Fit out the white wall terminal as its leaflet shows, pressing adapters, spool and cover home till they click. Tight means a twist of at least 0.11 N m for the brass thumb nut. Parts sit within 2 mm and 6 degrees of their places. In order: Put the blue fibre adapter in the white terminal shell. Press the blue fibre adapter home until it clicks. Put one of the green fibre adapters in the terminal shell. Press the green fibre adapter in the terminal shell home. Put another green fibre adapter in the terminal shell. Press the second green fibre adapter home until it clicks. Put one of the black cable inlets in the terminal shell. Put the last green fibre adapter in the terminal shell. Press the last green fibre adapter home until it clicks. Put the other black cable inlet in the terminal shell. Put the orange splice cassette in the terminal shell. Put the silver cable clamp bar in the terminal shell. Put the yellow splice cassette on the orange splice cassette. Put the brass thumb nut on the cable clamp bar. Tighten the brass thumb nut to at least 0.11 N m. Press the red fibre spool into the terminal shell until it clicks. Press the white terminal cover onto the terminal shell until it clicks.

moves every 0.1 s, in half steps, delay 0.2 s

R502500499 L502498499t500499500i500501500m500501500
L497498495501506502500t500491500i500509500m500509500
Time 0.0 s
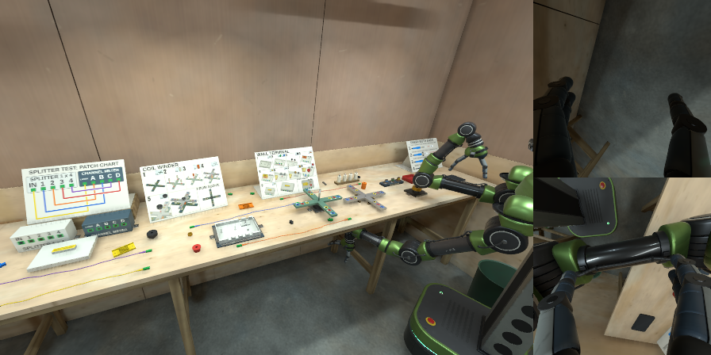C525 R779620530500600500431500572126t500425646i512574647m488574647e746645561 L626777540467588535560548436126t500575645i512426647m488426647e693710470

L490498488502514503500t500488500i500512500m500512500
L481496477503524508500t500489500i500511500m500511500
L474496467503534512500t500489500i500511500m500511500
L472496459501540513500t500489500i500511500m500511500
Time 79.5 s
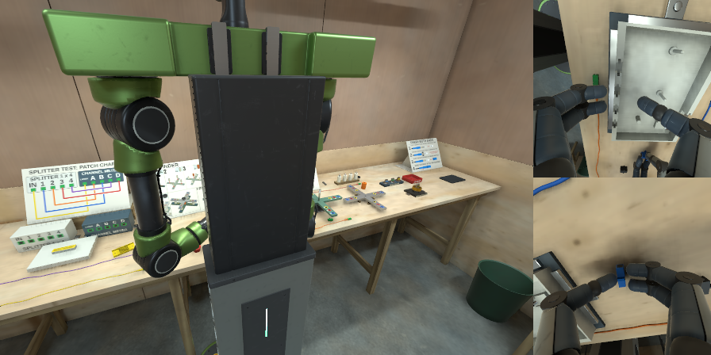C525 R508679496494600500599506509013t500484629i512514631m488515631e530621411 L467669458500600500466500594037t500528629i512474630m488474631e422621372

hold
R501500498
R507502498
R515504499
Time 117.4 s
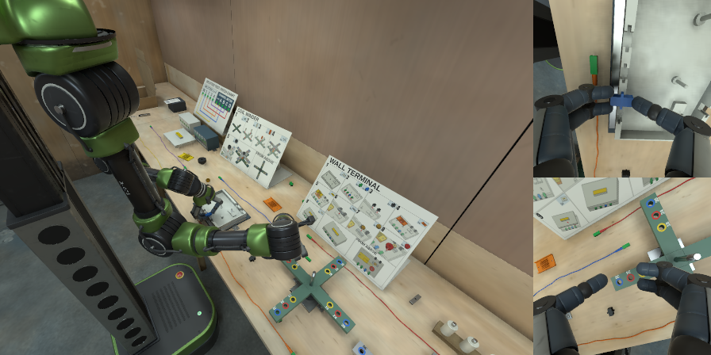C538 R529656370537588530532518407035t500473629i512526631m488526631e434633358 L445688426503600502579496561022t500520628i512482630m488482630e351633450

L500500500500500500500
hold
L497500500i500503498m500502500
hold
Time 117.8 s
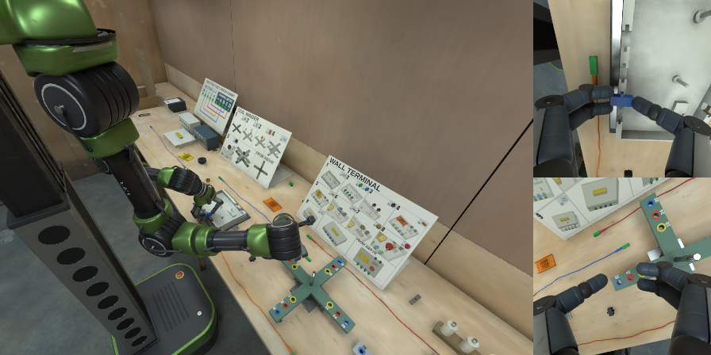C538 R529656370537588530532518407035t500473629i512526631m488526631e434633358 L445688426502600501581498559022t500520628i512482630m488482630e352633450

hold
Li500503499
L497502500t500497499m500502500
hold
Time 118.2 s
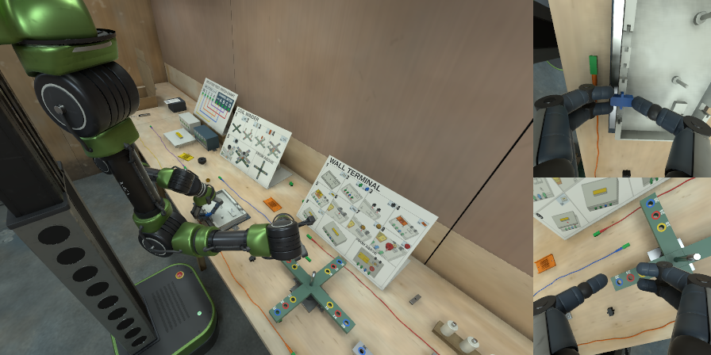C538 R529656370537588530532518407035t500473629i512526631m488526631e434633358 L445688426502600502580497560021t500520628i512482630m488482630e351633450

L497504500
Li500504499m500503500
Lt500496498m500503499
Lt500495498i500504498m500504498
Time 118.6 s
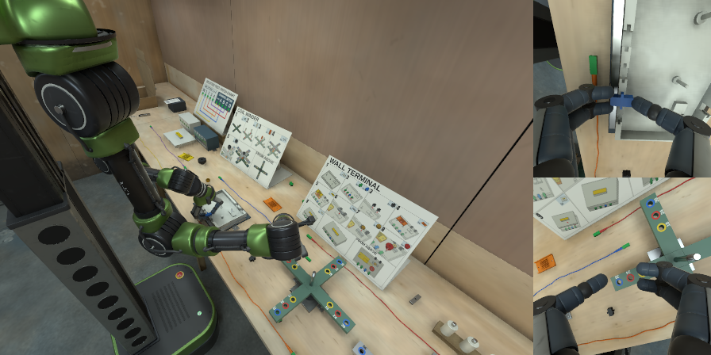C538 R529656370537588530532518407035t500473629i512526631m488526631e434633358 L445688426502600502580497560021t500520628i512482630m488482630e351633450

hold
hold
L496504502t500495498i500505498m500504499
hold
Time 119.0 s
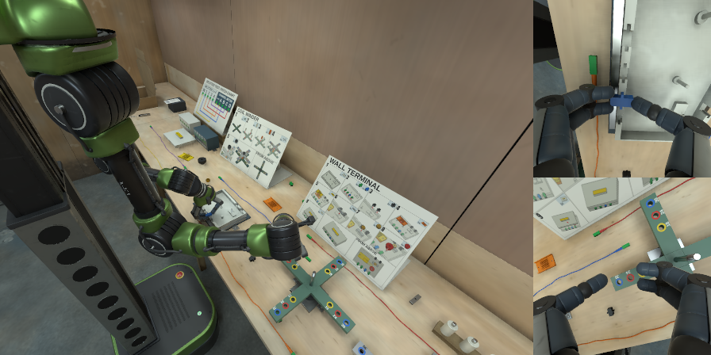C538 R529656370537588530532518407035t500473629i512526631m488526631e434633358 L445688426502600502580497560020t500520628i512483629m488483630e352633450

L493506502t500494498m500505499
L493508502
L493510502
L493512502
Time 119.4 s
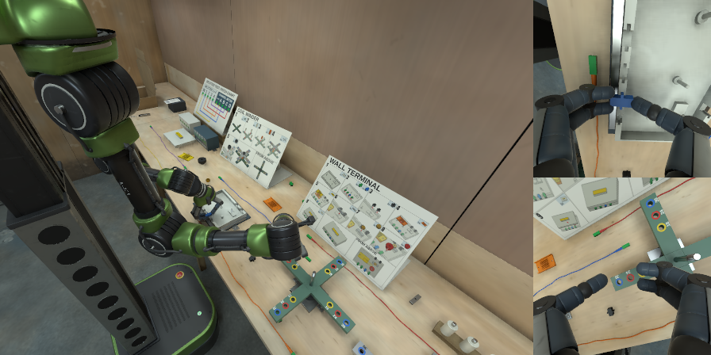C538 R529656369537588530532518407035t500473629i512526631m488526631e434633358 L445688426502600502580497560020t500519628i512483629m488483630e351633450

hold
hold
hold
Lt500494498i500505499m500505498
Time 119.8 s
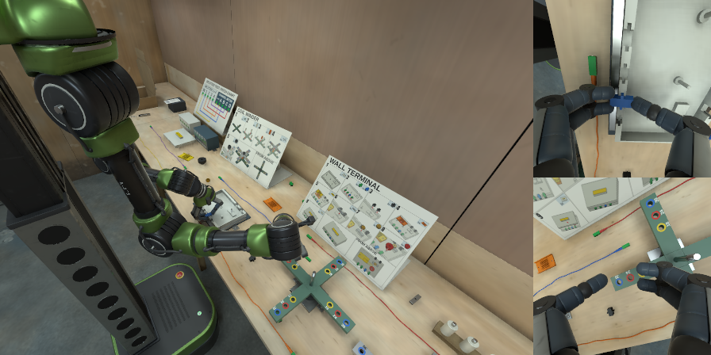C538 R529656369537588530532518407035t500473629i512526631m488526631e434633358 L445689426503600502580497560019t500519628i512483629m488483630e351633450

L492508504
hold
L491510506
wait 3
L495506504
L496502502
L496502502494500498500
L496502502490500493500
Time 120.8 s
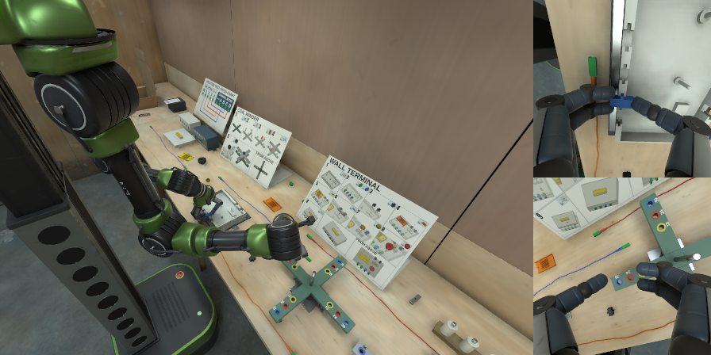C538 R529656369537588530532518407035t500473629i512526631m488526631e434633358 L445689426503600502580497560019t500519627i512483629m488483630e351633451

L495502504487500490500
L495502504487500490500
L495502504490500493500
hold
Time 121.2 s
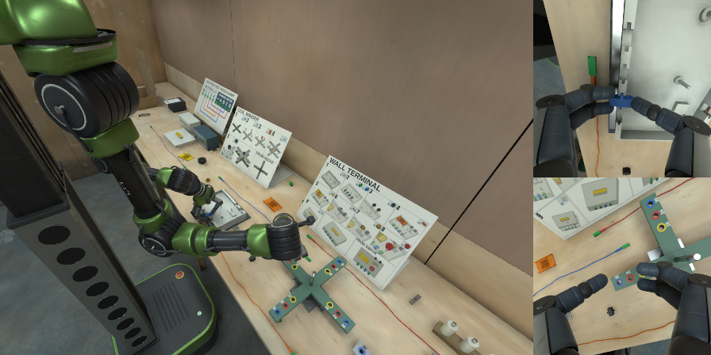C538 R529656370537588530532518407035t500473629i512526631m488526631e434633358 L445688426505600498580497560019t500519628i512483629m488483630e349633451

hold
hold
L496502502503500502500
L497502500508500506500
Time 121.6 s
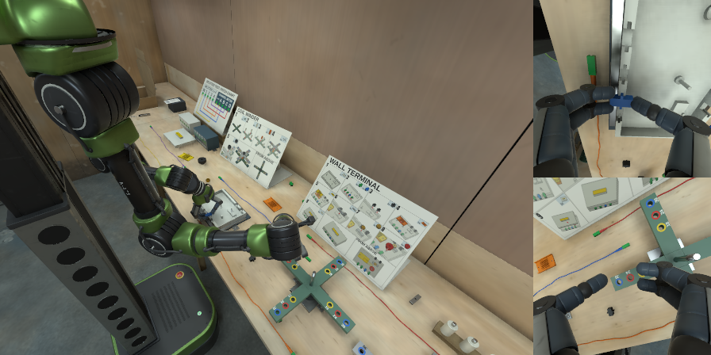C538 R529656369537588530532518407035t500473629i512526631m488526631e434633358 L445688426508599494580497560019t500519628i512483629m488483630e347633452

L497500500513500510500
L497498500513500510500
L497498500510500507500
hold
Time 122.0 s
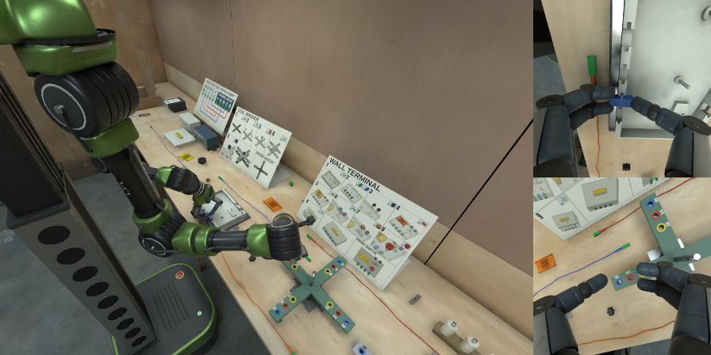C538 R529656370537588530532518407035t500473629i512526631m488526631e434633358 L445688426506600497580497560019t500519628i512483629m488483630e349633452

hold
hold
hold
Lt500497498i500502499m500502498
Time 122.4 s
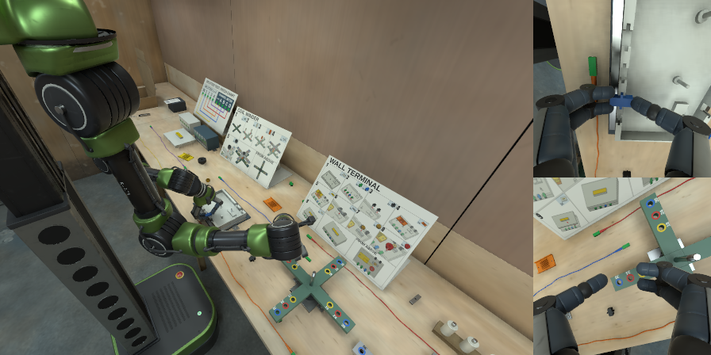C538 R529656370537588530532518407035t500473629i512526631m488526631e434633358 L445688426503600501580497560019t500519628i512483630m488483630e351633451

Lt500503500i500495500m500496499
Lt500508501i500491500m500492500
Lt500508502i500491501m500491501
hold
hold
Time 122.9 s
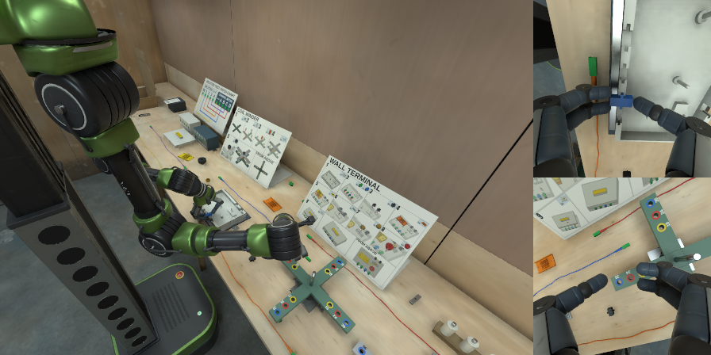C538 R529656370537588530532518407035t500473629i512526631m488526631e434633358 L445688426502600501580497560030t500524628i512477630m488478630e351633451

Li500499500m500499500
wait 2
L497498500
L497492500
L497484500
L498478499
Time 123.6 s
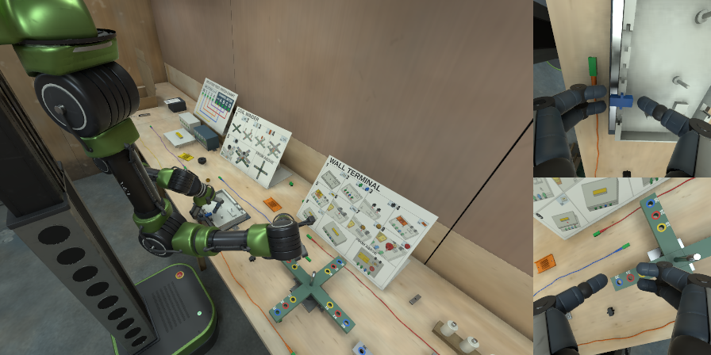C538 R529656370537588530532518407035t500473629i512526631m488526631e434633358 L445688426503600501580497560038t500528630i512473631m488473631e351633451

L498476499
L498482499
L497488500
hold
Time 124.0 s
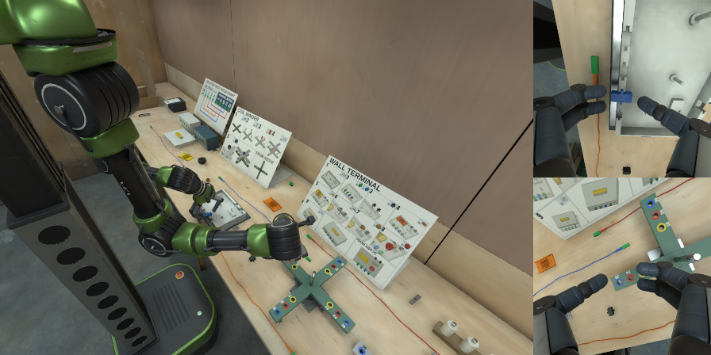C538 R529656370537588530532518407035t500473629i512526631m488526631e434633358 L445685426503600501580497560038t500528630i512473631m488473631e351633451

hold
hold
hold
L475500486
L458502473
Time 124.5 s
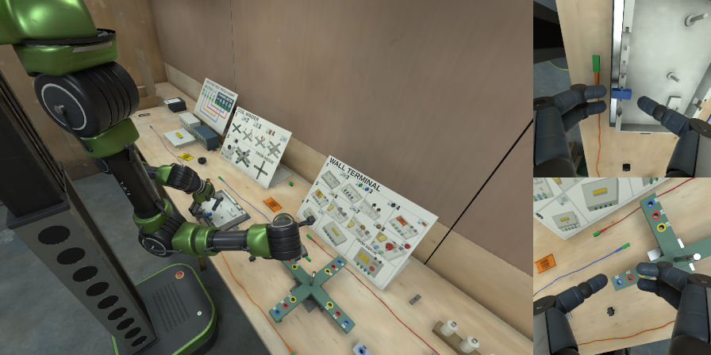C538 R529656370537588530532518407035t500473629i512526631m488526631e434633358 L445684426503600501580497560038t500528630i512473631m488473631e351633451

L458506473
L472510484
L486512495
L493514500
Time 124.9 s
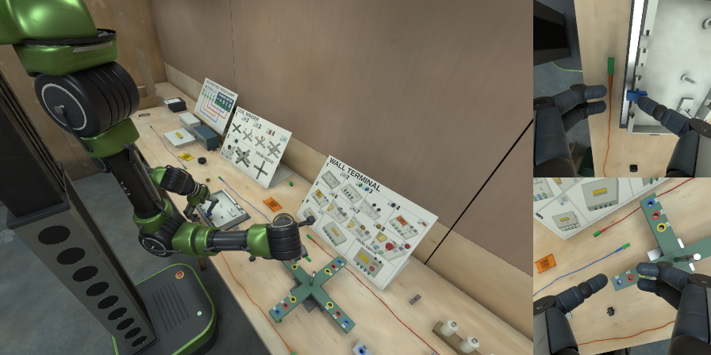C538 R529656370537588530532518407035t500473629i512526631m488526631e434633358 L440685422503600502580497560038t500528630i512473631m488473631e348633452

L494516501
L494518501
L494522501
L493524500
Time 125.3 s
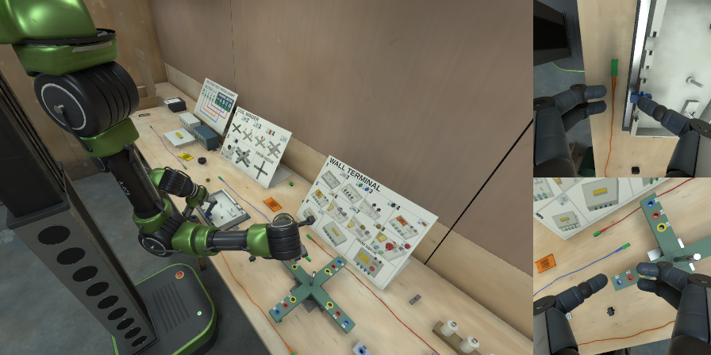C538 R529656370537588530532518407035t500473629i512526631m488526631e434632358 L439686422504600502580496560037t500527628i512473631m488473631e348633453

L494520501
hold
L492516501499500504500t500500503
hold
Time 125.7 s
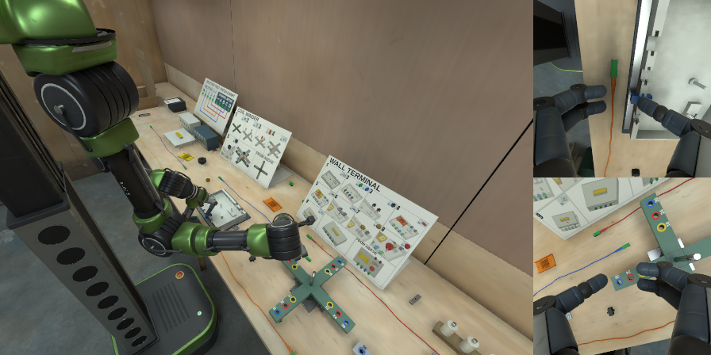C538 R529656370537588530532518407035t500473629i512526631m488526631e434632358 L439687422504600502580495560037t500527628i512473631m488473631e348633453

hold
L496502499
L497490500t500501504
L498478499
L500466500
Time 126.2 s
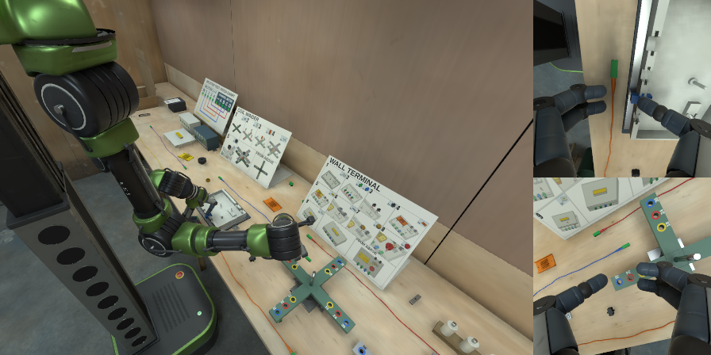C538 R529656370537588530532518407035t500473629i512526631m488526631e434633358 L439687422504600502580496560038t500528629i512473631m488473631e348633453

L500452500t500500499
R498496506 L500444507498498499500
R497488533496502505500 L502438537497494498500t500499498
R500480566493502512500 L510434573494488495500
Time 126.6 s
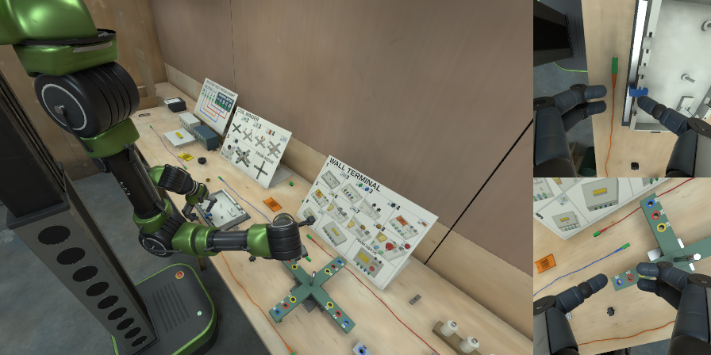C538 R529656370537588530532518407035t500473629i512526631m488526631e434633358 L440680422502600502580497560038t500528631i512473631m488473631e349633452

R501472591491502516500 L514432601492484491500t500500499
R501470601489502517500 L517430613490482490500
R500470606488504516500 L517430616490480490500
R500470603488504516500 L520428616492480491500
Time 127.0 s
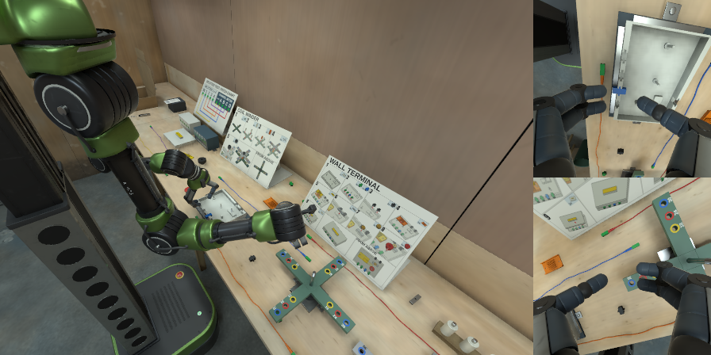C538 R530653380531591526530517406035t500473629i512526631m488526631e436632359 L442671433505600498576497565037t500527630i512473631m488473631e346633452

R500468603489504514500 L523428613492480491500
R499470600492504514500 L527426611492482494500
R501470598493504512500 L533426608492482497500
R500472596493504512500 L540424606492480501500
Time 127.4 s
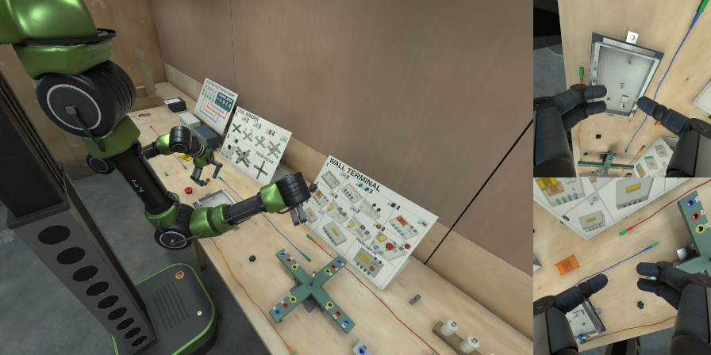C538 R530648399522596518526512404035t500473629i512526631m488526631e443631364 L446658454511599492567498574038t500528629i512473631m488473631e347633450

R499472594493502512500 L549424600492480504500
R499472594494502511500 L556420595494480508500
R499470597494504511500 L561418589498478509500
R499470600494504511500 L564414584501476508500
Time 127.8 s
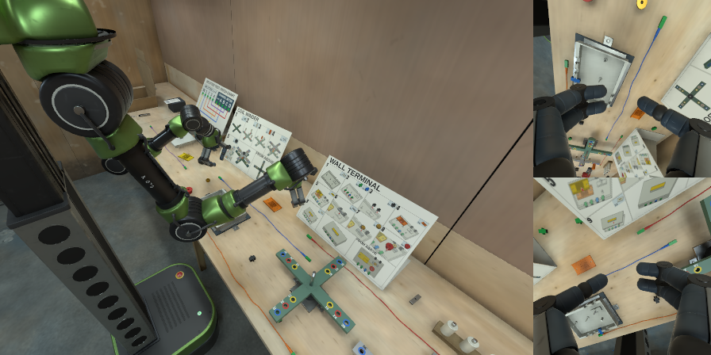C538 R530645412516598514523510403035t500473629i512526631m488526631e449629368 L453647469511599488560503580038t500528629i512473631m488473631e359633450

R499468604493504510500 L566410578504474511500
R499468607493504510500 L568408572507474510500
R498466612493504512500 L571406569508472509500
R498466612493504512500 L572406567511472508500
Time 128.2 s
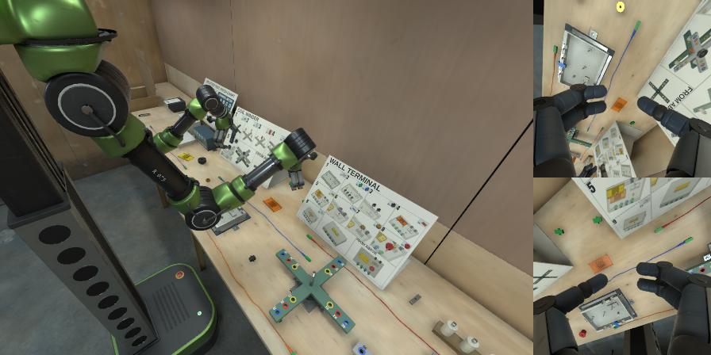C538 R530640429510599509521507402035t500473629i512526631m488526631e456626375 L464633483507599490548505588038t500528629i512473631m488473631e381629456

R497464613494504511500 L572406567511470508500
R497466610493506510500 L569408565511470508500
R496470595 L557422554510476507500
R497476573496504505500 L543440540506482505500
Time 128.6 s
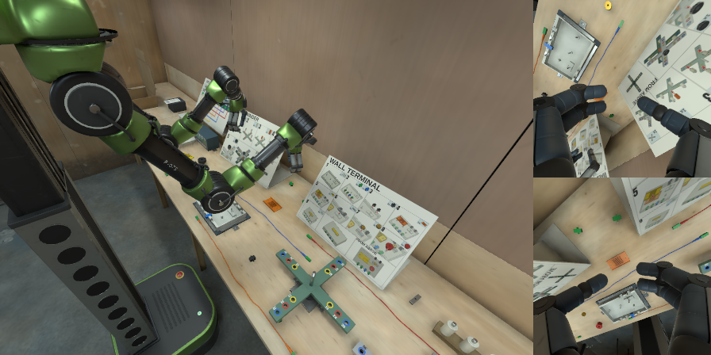C538 R530635448503600505518504402035t500473629i512526631m488526631e464619386 L476618495503600496533503594038t500528629i512473631m488473631e402619462

R496484545499502504500 L523462523
L510480510503494500500
L500492503
hold
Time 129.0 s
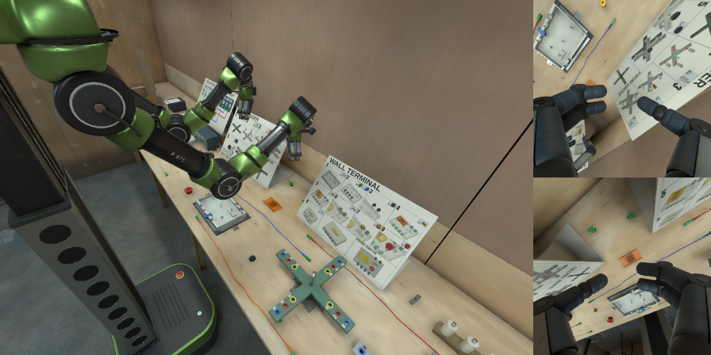C538 R530631459500600502516502401035t500473629i512526631m488526631e469613395 L483608502500600500523500597038t500528629i512473631m488473631e416608466

L497498500500500500500
hold
R498502499 L497502500
R498510499e502510501 L498510499e502510501
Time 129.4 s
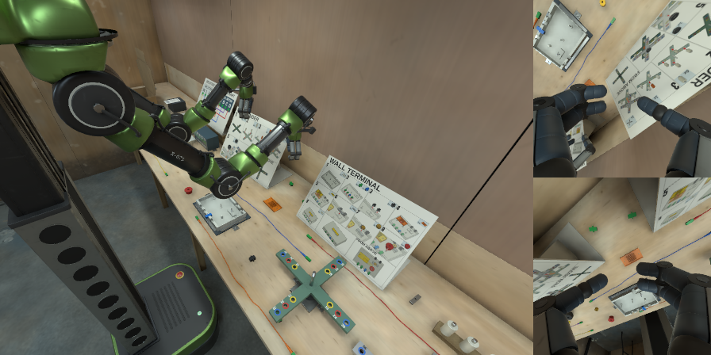C538 R530631460499600503516503401035t500473629i512526631m488526631e469613395 L483608502500600500523500597038t500528629i512473631m488473631e416608466

R497522498e502522501 L497522498e502522501
R496536499e502538501 L497538498e502538501
R497550500e502548501 L497550500e500548500
R497564500e500554500 L497564500e497556500
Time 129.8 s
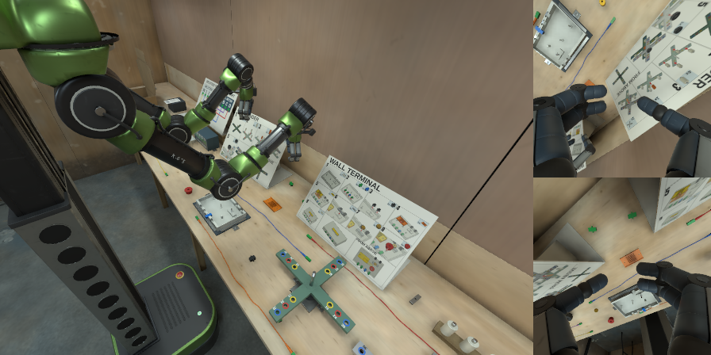C538 R530634459499600503516503401035t500473629i512526631m488526631e469614395 L483611502500600500523500597038t500528629i512473631m488473631e416610466

R497564500e498556499 L497564500e497558500
R498560499e500554500 L497560500e499556502
R498554499e502554501 L497554500e502554501
R498554499e502554501 L497554500e502554501
